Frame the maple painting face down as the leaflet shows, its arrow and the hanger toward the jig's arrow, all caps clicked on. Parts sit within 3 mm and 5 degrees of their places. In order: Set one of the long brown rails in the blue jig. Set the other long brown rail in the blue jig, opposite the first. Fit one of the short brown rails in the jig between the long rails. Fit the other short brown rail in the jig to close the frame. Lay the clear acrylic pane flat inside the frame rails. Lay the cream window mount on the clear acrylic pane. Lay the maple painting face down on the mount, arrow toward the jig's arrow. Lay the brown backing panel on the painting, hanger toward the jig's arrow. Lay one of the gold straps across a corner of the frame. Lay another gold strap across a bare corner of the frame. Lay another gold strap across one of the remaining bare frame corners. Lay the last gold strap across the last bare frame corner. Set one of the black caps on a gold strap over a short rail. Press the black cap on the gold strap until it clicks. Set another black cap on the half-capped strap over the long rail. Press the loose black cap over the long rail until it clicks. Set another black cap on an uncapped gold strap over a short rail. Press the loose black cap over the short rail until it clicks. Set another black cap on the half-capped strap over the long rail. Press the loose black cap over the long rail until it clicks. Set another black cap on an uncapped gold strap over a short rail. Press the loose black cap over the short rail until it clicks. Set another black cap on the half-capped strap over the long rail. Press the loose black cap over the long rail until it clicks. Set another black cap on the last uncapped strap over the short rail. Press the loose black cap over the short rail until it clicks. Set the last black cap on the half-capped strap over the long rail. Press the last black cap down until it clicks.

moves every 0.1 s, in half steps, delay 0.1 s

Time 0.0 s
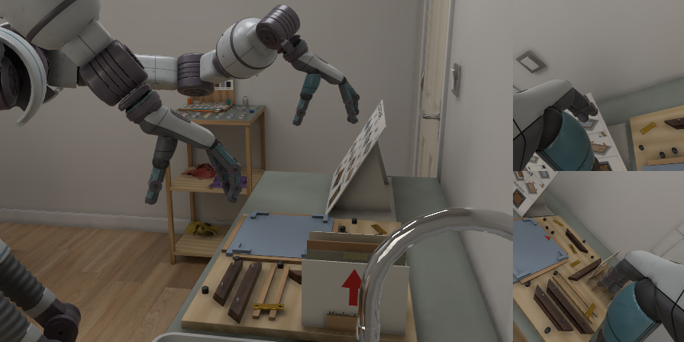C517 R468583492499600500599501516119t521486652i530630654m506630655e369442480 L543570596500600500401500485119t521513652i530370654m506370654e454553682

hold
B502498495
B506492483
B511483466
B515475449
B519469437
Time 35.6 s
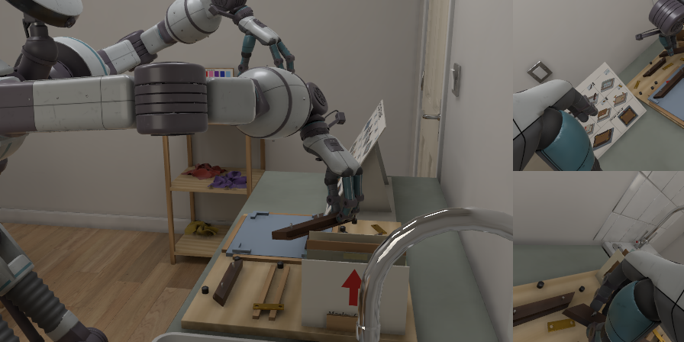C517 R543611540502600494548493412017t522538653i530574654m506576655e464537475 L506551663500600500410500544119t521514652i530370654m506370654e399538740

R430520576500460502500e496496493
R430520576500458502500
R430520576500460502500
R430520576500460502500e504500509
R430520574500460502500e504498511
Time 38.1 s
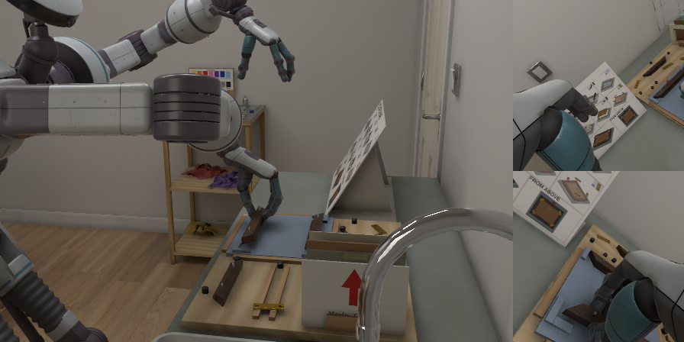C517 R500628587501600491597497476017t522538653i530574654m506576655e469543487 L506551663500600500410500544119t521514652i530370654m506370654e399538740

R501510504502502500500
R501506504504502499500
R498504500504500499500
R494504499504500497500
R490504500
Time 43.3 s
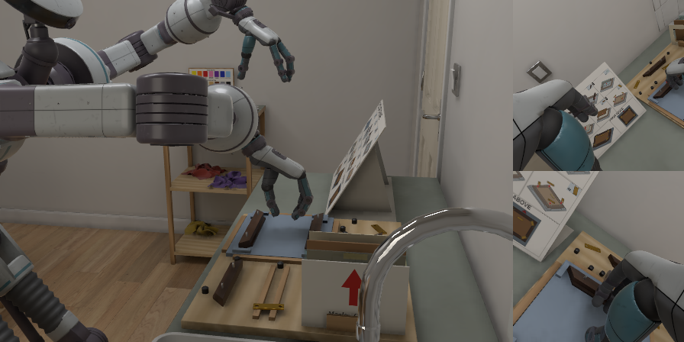C517 R519624575501600497598498479031t521532653i530584655m506584654e464541473 L506551663500600500410500544119t521514652i530370654m506370654e399539740

R595502437e488508472
R595500437501500496500e489506476
R597498437503502495500e492506483
R596500439e493508485
R594502440e496514491
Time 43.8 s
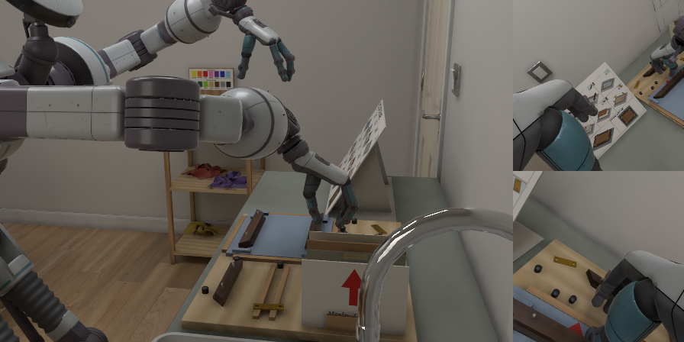C517 R543623559503600498597496478031t521532653i530584655m506584654e461542467 L506551663501600500410500544119t521514652i530370654m506370654e399538740

R590500442501500496500e500510498
R579502449e500508500
R558510463
R534520479
R514516491
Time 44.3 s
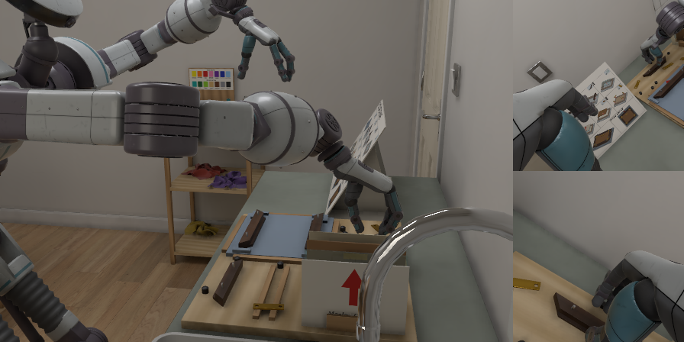C517 R564624546504600499597496477031t521532653i530584655m506584654e461544467 L506551663500600500410500544119t521514652i530370654m506370654e399538740

hold
hold
hold
hold
R500516500
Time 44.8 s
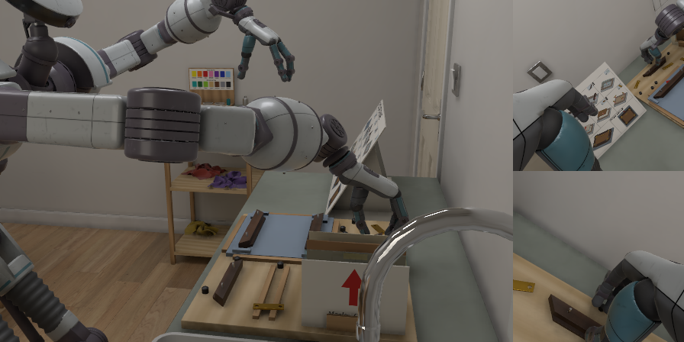C517 R566626545505600499597495477031t521532653i530584655m506584654e461546467 L506551663500600500410500544119t521514652i530370654m506370654e399538740

R500532500500502500500
R498540500
R498534502e503514505
R500520500500500498500
hold
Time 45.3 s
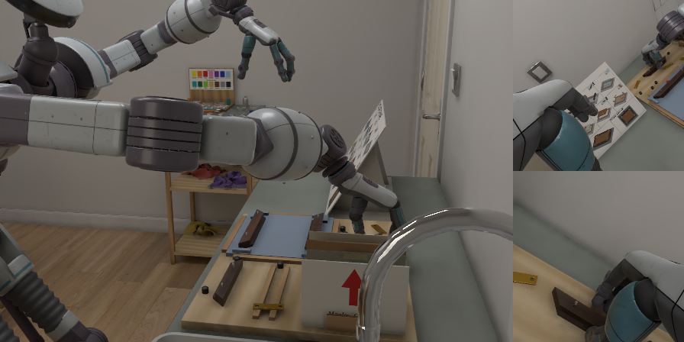C517 R566632545505600499597495477031t521532653i530584655m506584654e462550468 L506551663500600500410500544119t521514652i530370654m506370654e399538740

R500500500
hold
hold
Rt500503500i500496500m500497500
Rt500505500i500495500m500495500
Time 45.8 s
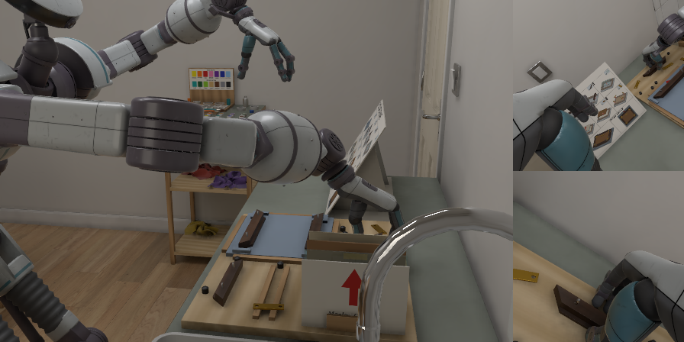C517 R566634545506600499597494477031t521532653i530584655m506584654e462550468 L506551663500600500410500544119t521514652i530370654m506370654e399538740

Ri500495500m500495500
Rt500504500i500495500m500495500
Rt500504500i500495500m500495500
Rt500504500i500497500m500495500
R500500500t500503499i500498499m500500499
